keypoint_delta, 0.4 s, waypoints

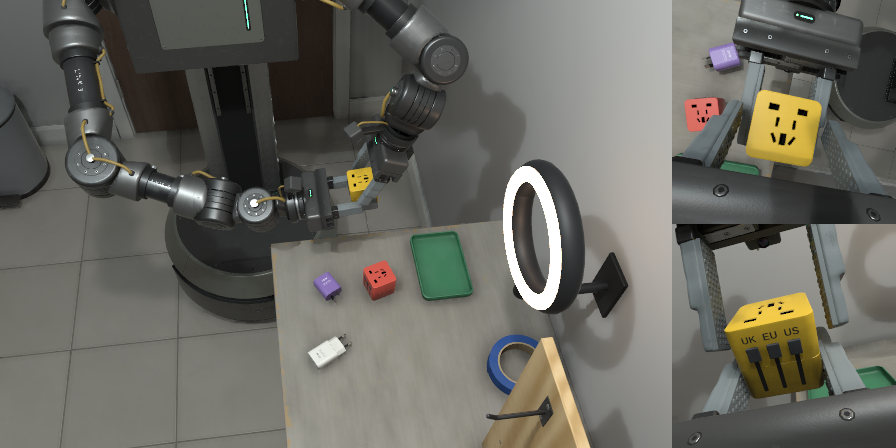R 59 979 770, 99 -11 12, 12 0 -99, 49. L 46 950 769, -40 92 -5, -12 0 99, 70. Camera 1948, 0 82 58, 100 0 0

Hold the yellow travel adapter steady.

R500500500501499490498499510 L500495500501501504502500495
